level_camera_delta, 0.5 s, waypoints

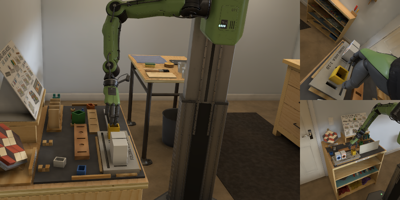R -119 577 1316, -8 100 -1, 22 1 -98, 64, tips 15 8 125, 24 86 125, 6 86 125, -10 40 66. Base. Camera 701, 3 34 94, 100 -8 0

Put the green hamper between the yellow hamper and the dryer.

R369510594499555462501t500500500i500500500m500500500r500500500
